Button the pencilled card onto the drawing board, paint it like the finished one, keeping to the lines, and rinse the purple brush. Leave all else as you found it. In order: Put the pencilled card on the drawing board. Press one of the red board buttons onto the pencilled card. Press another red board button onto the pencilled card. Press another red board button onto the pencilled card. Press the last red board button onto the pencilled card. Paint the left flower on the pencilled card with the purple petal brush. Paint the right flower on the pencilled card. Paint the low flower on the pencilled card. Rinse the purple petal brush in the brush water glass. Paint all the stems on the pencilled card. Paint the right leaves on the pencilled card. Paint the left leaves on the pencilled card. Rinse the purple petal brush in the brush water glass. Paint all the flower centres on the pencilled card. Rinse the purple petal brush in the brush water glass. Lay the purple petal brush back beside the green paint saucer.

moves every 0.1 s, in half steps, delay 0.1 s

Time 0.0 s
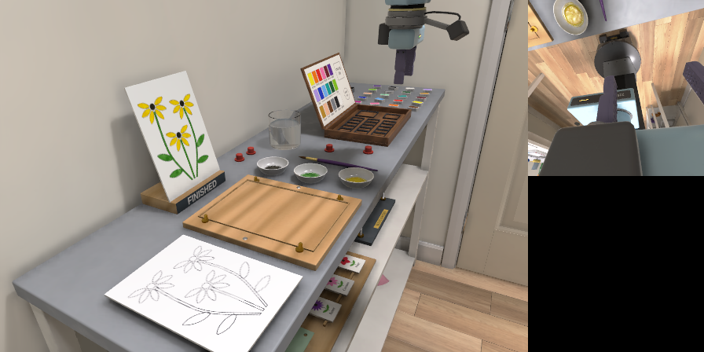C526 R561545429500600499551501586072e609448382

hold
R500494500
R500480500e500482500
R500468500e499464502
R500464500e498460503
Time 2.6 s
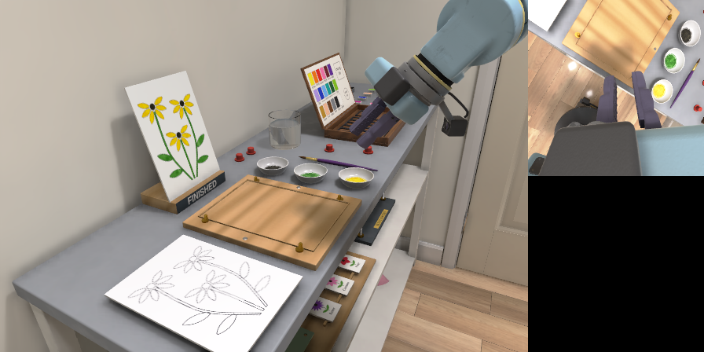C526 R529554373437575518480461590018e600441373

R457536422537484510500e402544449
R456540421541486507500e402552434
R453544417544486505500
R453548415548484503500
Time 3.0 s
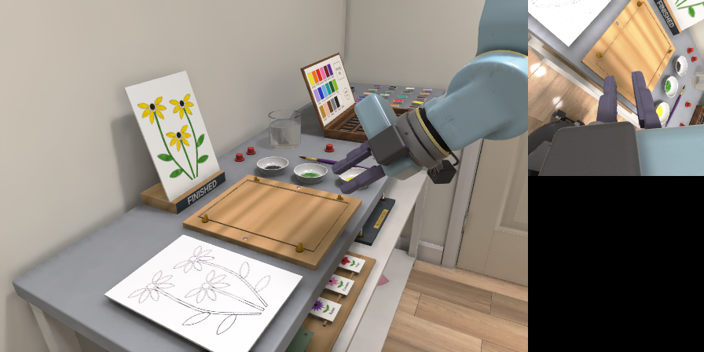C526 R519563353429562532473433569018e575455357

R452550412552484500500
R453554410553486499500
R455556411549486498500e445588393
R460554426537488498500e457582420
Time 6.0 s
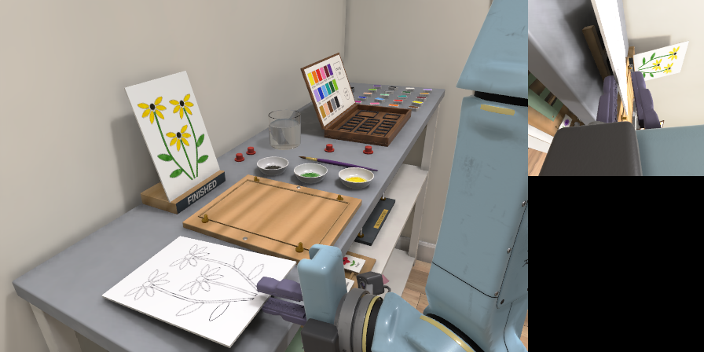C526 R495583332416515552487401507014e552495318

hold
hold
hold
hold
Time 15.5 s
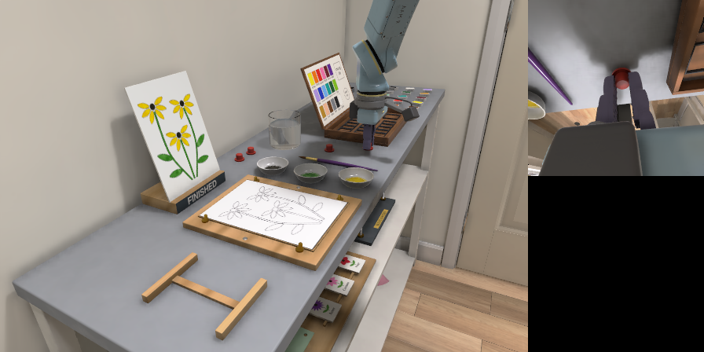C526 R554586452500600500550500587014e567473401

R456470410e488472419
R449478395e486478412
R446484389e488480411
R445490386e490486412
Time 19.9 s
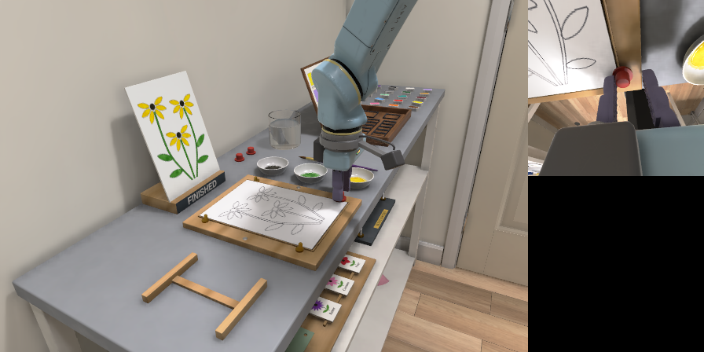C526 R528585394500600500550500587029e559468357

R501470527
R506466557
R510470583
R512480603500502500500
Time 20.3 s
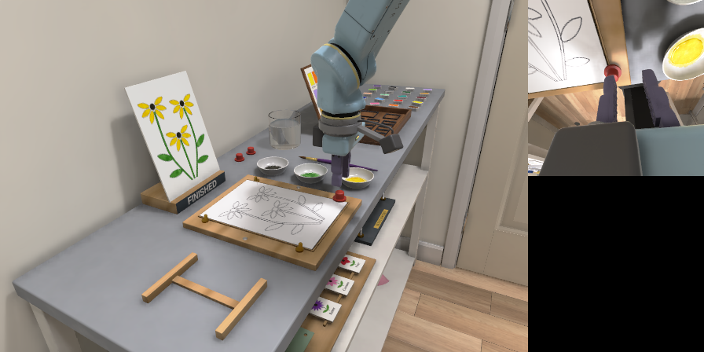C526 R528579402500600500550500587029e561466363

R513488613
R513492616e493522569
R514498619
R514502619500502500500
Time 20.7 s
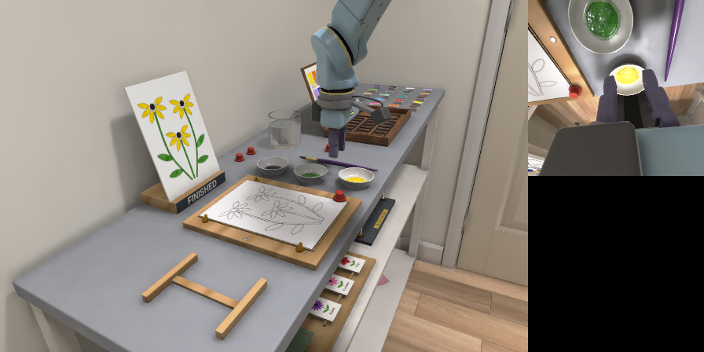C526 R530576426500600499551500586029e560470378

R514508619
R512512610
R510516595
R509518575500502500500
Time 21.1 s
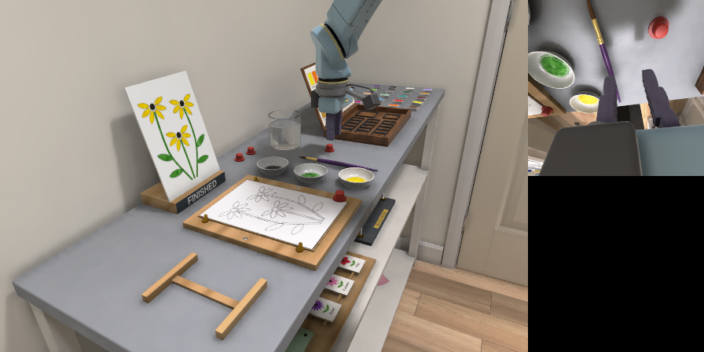C526 R532578448500600499551501586029e560476392

R507516545
R501510520
R498504506
hold
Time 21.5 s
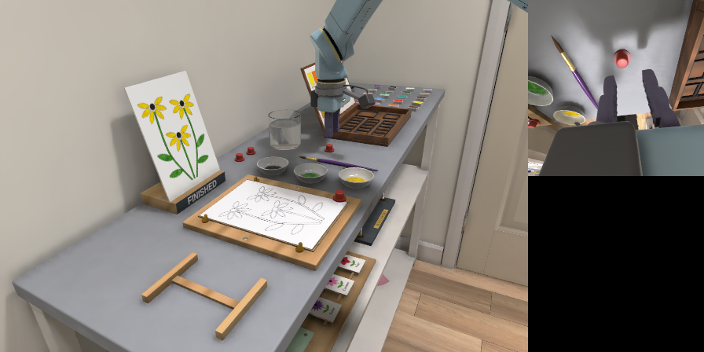C526 R533581459500600499552501586029e560481400

hold
R500508500
R500516500
R498524499
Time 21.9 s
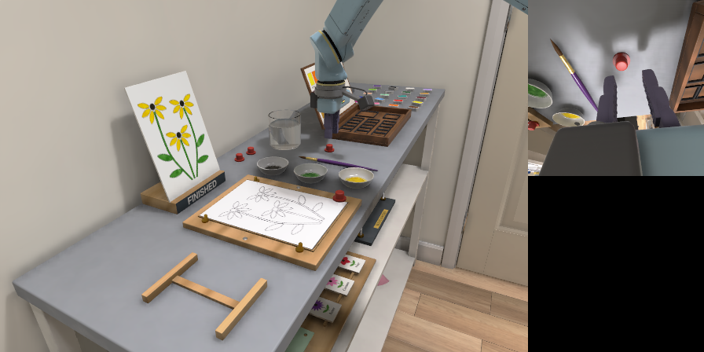C526 R533582460500600499552501585029e560482401

R498528499
R498526499e487518501
R498522499
R498516499
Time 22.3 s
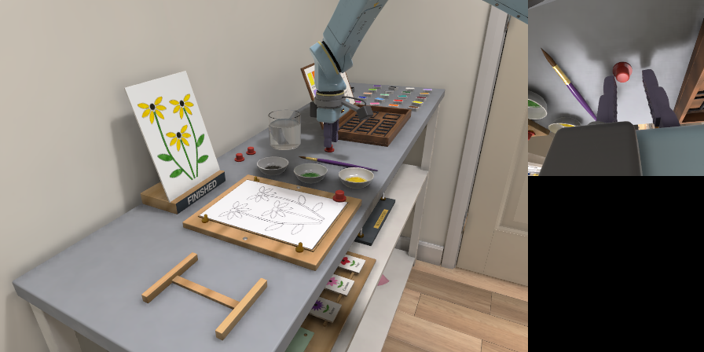C526 R533588459500600499552501586029e557486402

R502510501500500500471
R500504500
R500502500
hold
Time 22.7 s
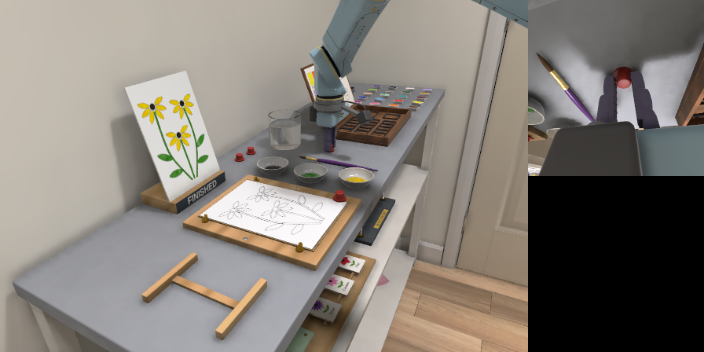C526 R533590460500600499552501586015e557487402

hold
hold
hold
R498492499
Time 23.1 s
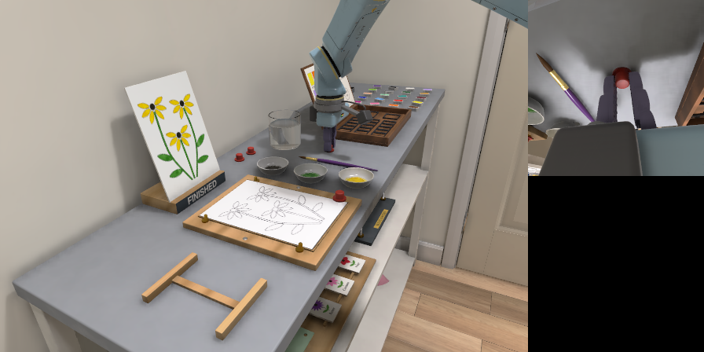C526 R533590460500600499552501586014e557487402

R498482496
R496470481
R490464460
R479466429
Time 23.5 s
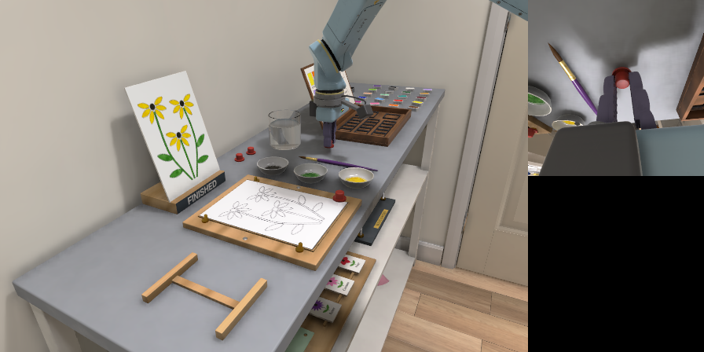C526 R532585457500600499552501585014e558484400

R471474405
R468480388
R469484387e493472412
R468488384
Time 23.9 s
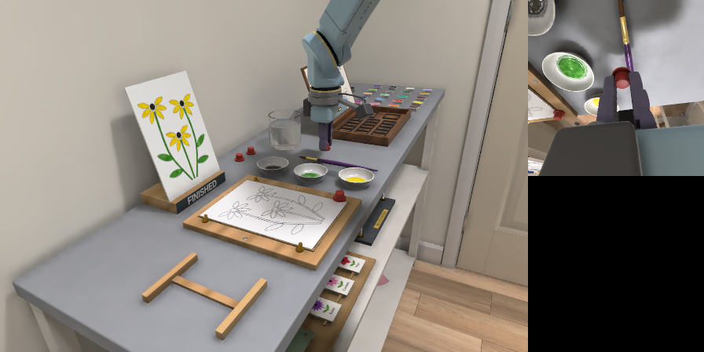C526 R526579433500600499552501585014e557474381

R466490380
R467492381
R466494383
R467498381
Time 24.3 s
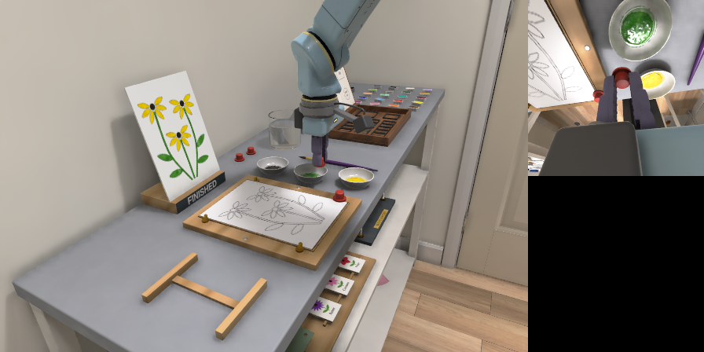C526 R520577410500600499552500585014e557471367

R467500381e502500416
R467502381
R466504380
R467508386
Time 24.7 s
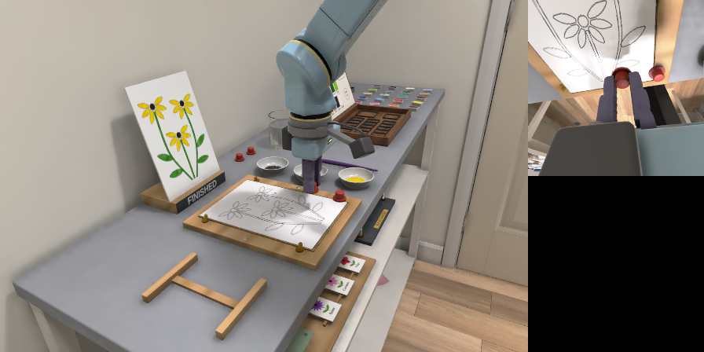C526 R513578381500600499552500585014e559471345

R469512389
R475516410
R482516436e498520456
R490516465
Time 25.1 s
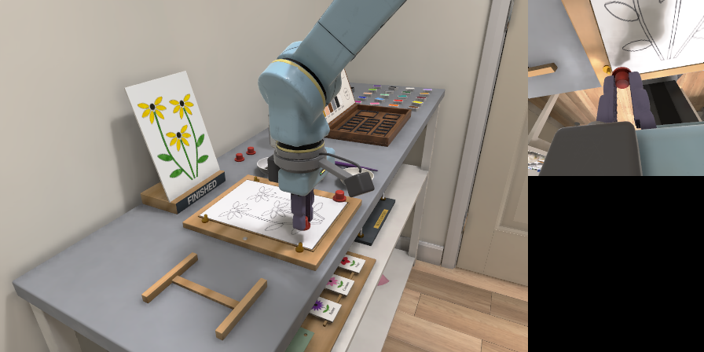C526 R508581362500600499552500585014e559474333

R495514485
hold
R500502500
hold
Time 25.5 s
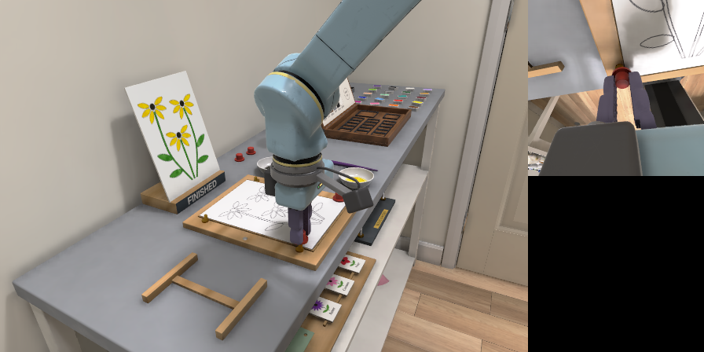C526 R507582360500600499552500585014e559476331

hold
R501504503
R501508503
R502516501
R500520500
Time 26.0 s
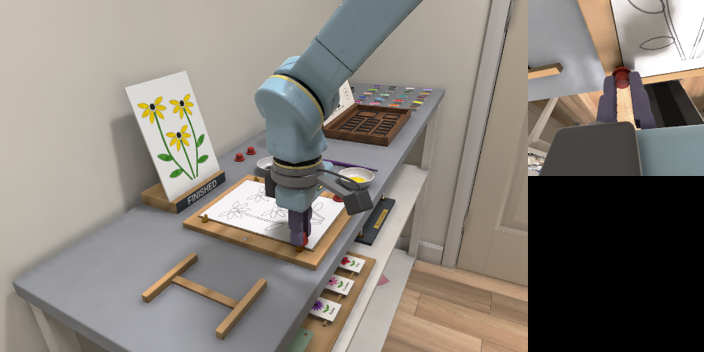C526 R507584360500600499552500586014e558476332

R500522500
R500522500
R500528500
R500534500
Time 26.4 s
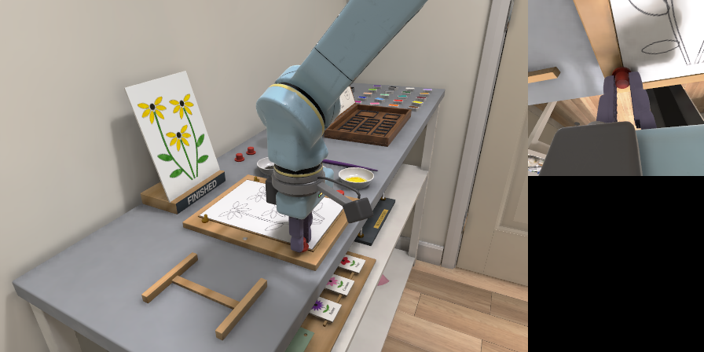C526 R507586360500600500552500585015e557477332

hold
hold
R500522500
R502512501
R502504501
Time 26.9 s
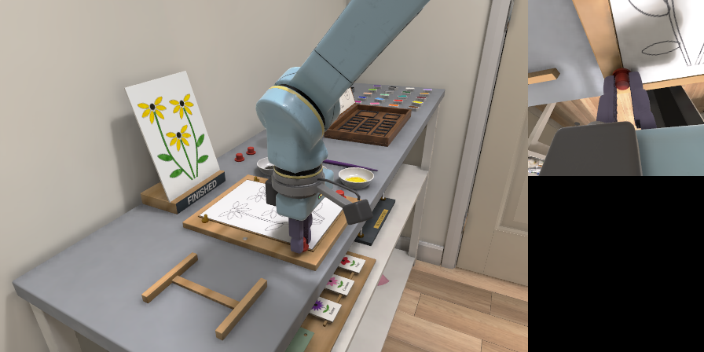C526 R507586360500600500552500585015e557478332

R502494501
hold
R500492500
hold
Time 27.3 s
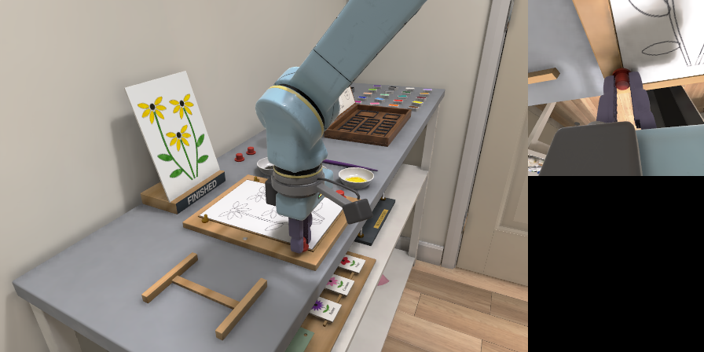C526 R507586360500600499552500586014e557477332

hold
R500500500
hold
hold
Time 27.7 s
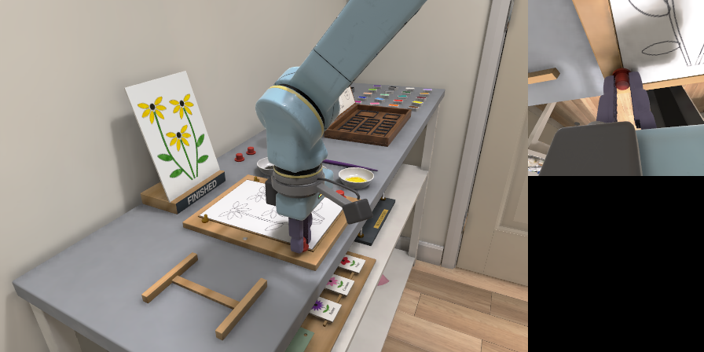C526 R507586360500600499552500586014e557477332

hold
R500498500500500500510
R500496500
R500494500500500500514
R500498500
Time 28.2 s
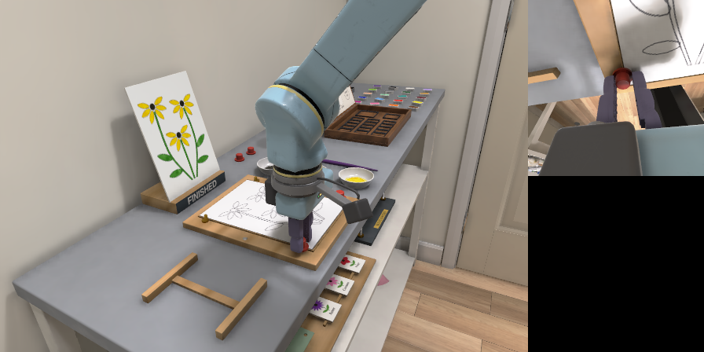C526 R507586360500600499552500586023e557477332

R500498500
R500490500
R499480509500498500500
R495470526500496500500
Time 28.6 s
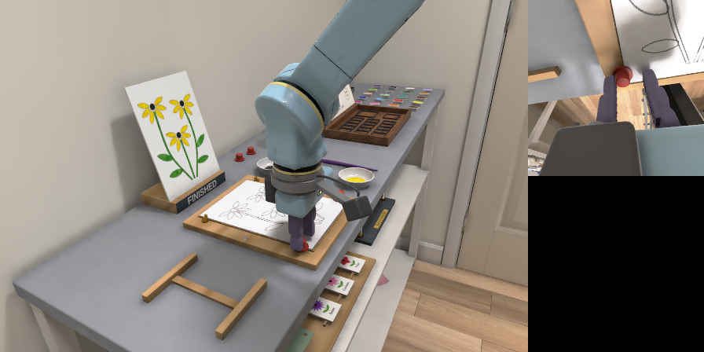C526 R507584360500600499552500586029e558476332

R491468554501492503500
R485474581501486503500
R481482602501484503500
R480488611501482506500
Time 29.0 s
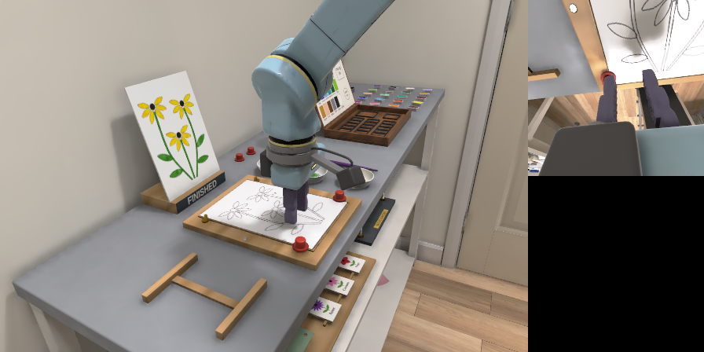C526 R504578373499600500545501589029e557474344

R481490614501480506500
R480492616501480506500e483516577
R480496616501482506500e485520578
R479498613501482506500
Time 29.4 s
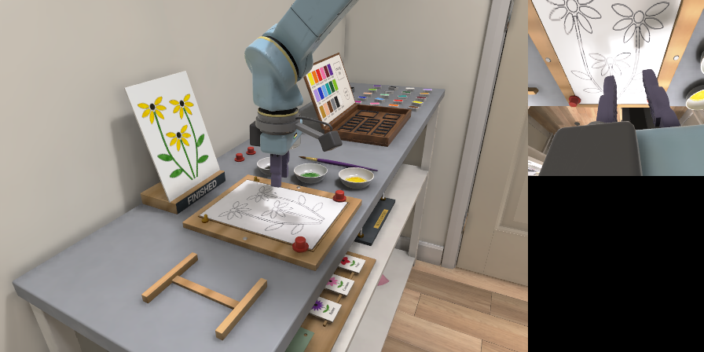C526 R500576395495600500533502594029e554475357

R480498616501482506500
R481500614504482505500
R479502613504482505500
R479504613501482506500
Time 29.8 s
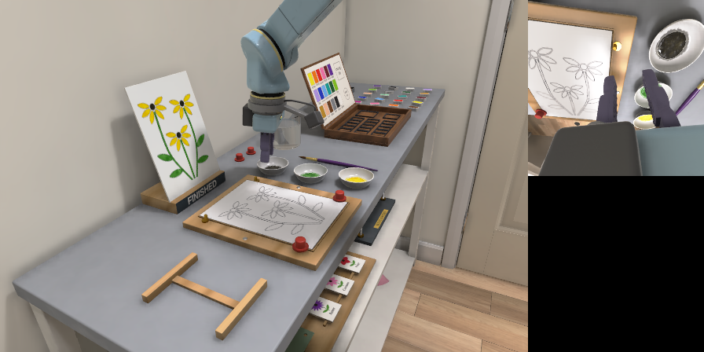C526 R495576420492600500519502598029e551481376

R479508617501482506500
R480508616504486505500
R481510607502488504500
R484514595501492503500
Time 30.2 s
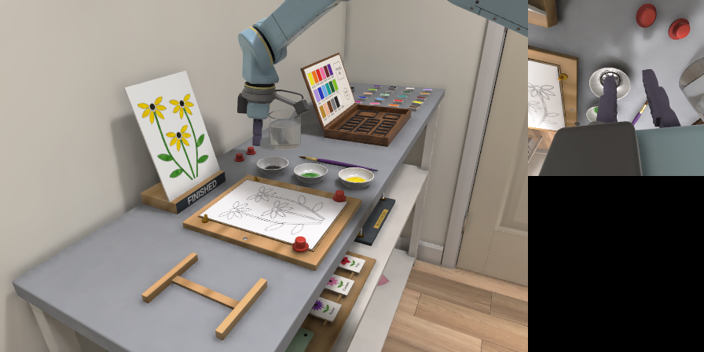C526 R490577447488599500505500600029e551496399

R489516576501494503500
R491514544
R494508520
hold
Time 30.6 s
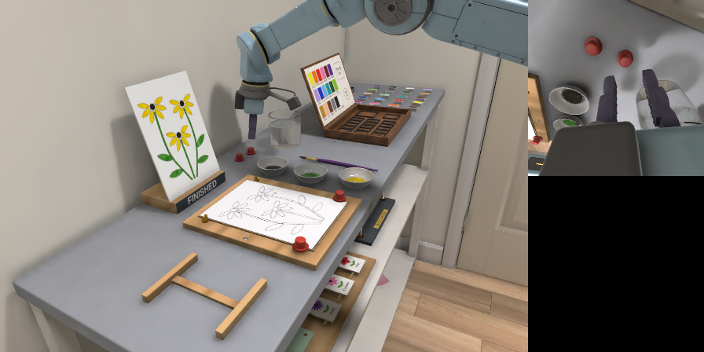C526 R487580461487599500501501600029e551506408

hold
hold
hold
R498508499506502499500
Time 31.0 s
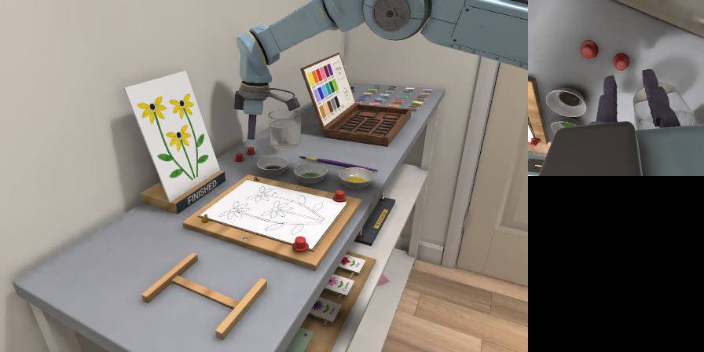C526 R487581461487599500501500600029e551507409

R497516498509506497500
R493524496512508493500
R496530500512510493500
R496530500509506497500
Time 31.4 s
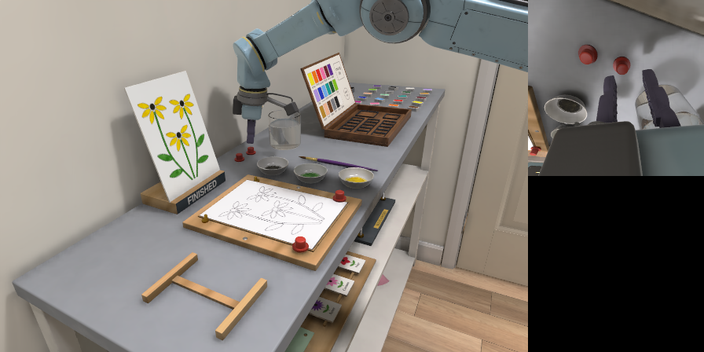C526 R486584461490599507506493600029e548509405

R500524500e488516490
R500516500
R498512499500500500471
hold
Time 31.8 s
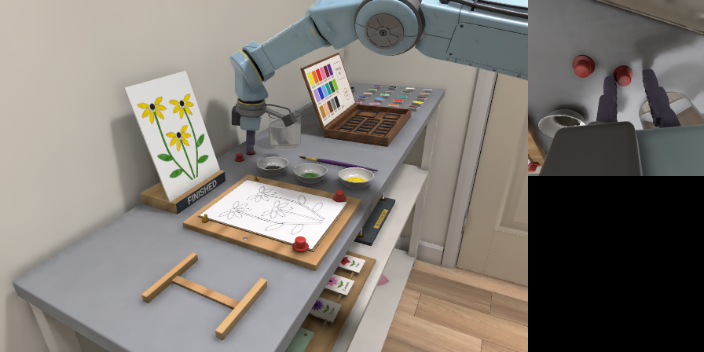C526 R486589461491599510508490599029e547512403

R502502501
hold
hold
hold
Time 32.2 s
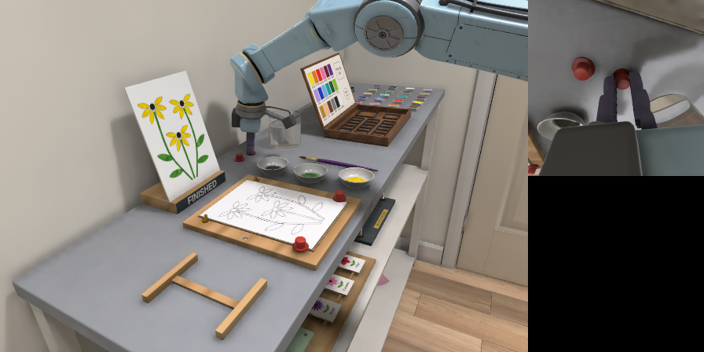C526 R486590461491599510508490599015e547512404

R500500500
R500492500
R499480494
R495468478500504500500
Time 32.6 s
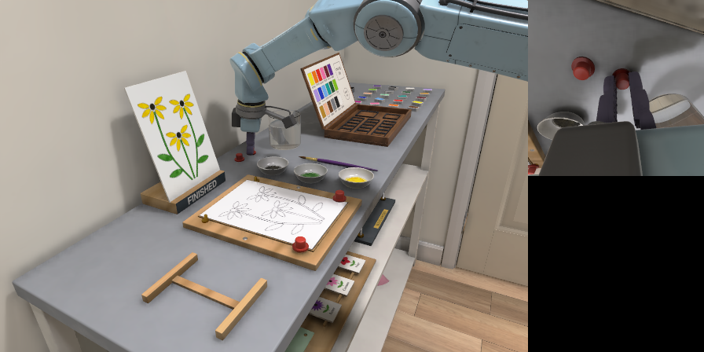C526 R486588461491599510508490599014e547511403

R489462457498508499500
R481462426497512501500
R477470399496516502500
R473478380496520502500
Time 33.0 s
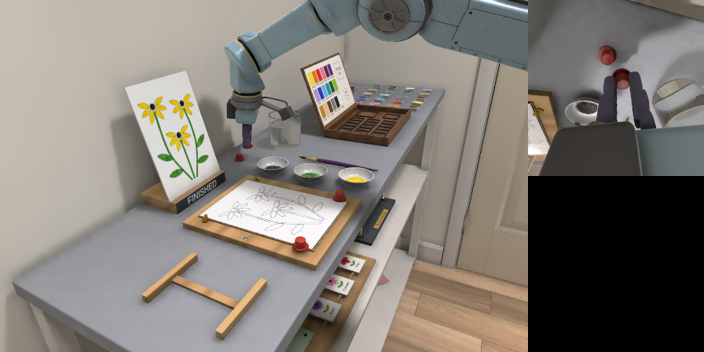C526 R483581449491599509515492599014e545501392

R473484380496520500500
R471488376494520501500
R471492376494522501500e488486411
R472498377496522500500
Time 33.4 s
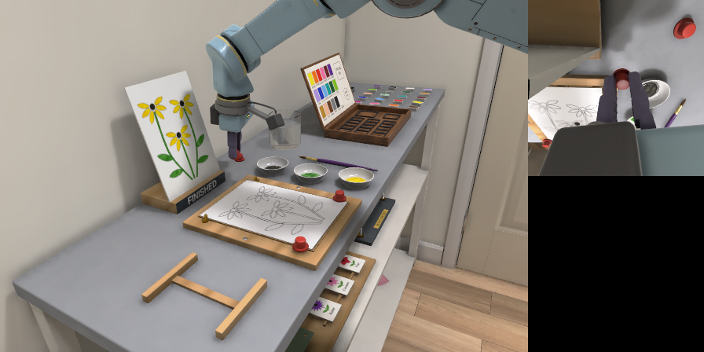C526 R478578426491599508528495596014e544496378

R471502376496520500500
R471504379496520502500
R472510384496520502500
R478516405497514501500
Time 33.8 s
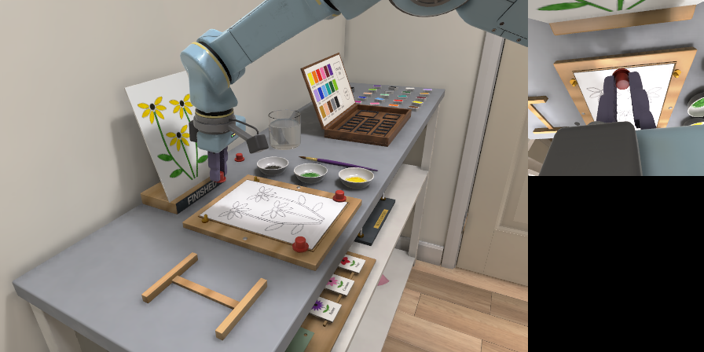C526 R473578399492599506543498590014e542495360

R484520433497510501500
R491518463497506501500
R495514485
hold
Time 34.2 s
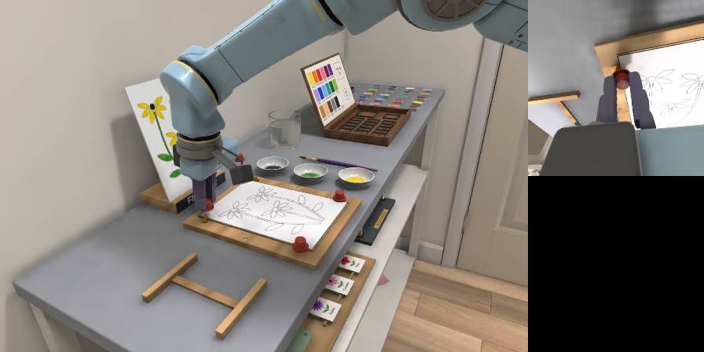C526 R469581383492600505551500586014e542498350

hold
hold
R500504500
R498510499
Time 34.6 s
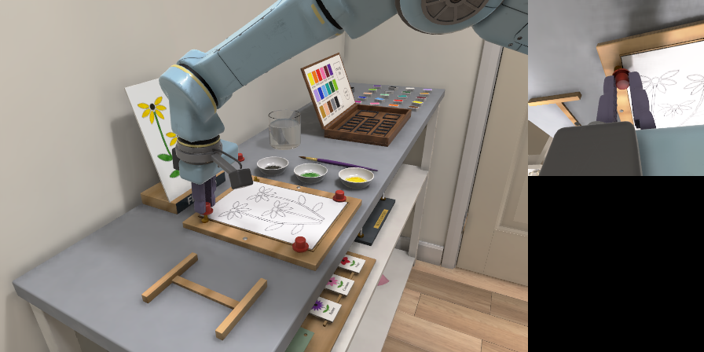C526 R469582383492600505551500586014e541498350

R498516499
R498518499
R500522500
R500524500
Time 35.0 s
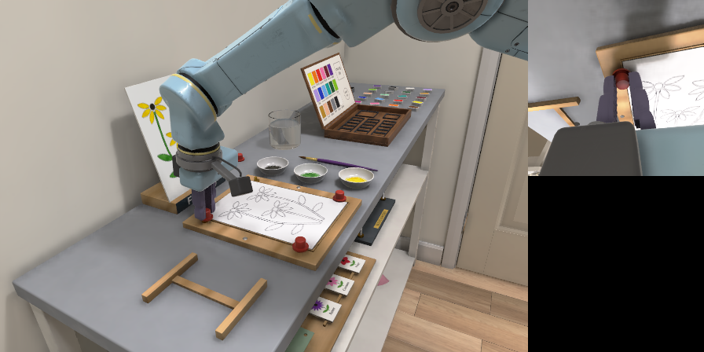C526 R469585383492600505551500586014e540500351

R500530500
R500534500
Re493522496
hold
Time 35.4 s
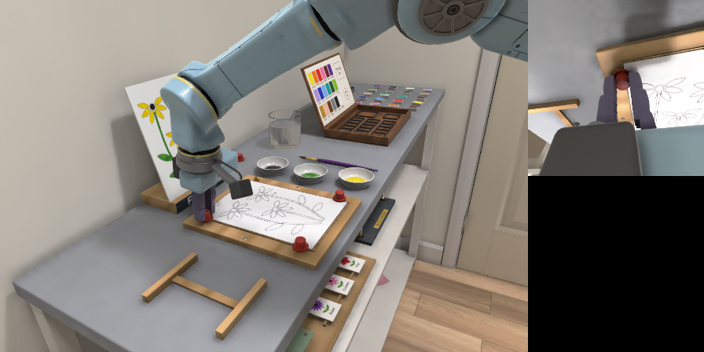C526 R469586383491599506551500586014e540501351

R503522499
R503514499
R500504500
R500496500
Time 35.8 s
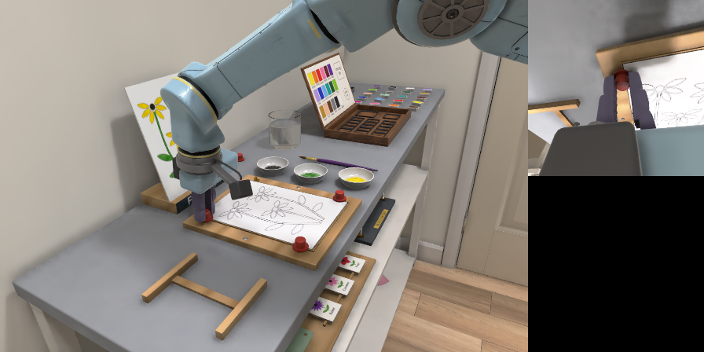C526 R469586383491599505551500586014e540501350

R500494500
hold
hold
R500500500
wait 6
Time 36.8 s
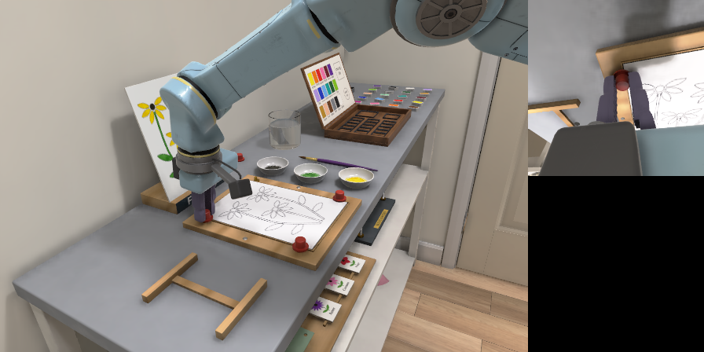C526 R469586383492600505551500586014e540501350

hold
R500500500500500500510
R500496500
R500496500501502498514
hold
R500498500500500500500
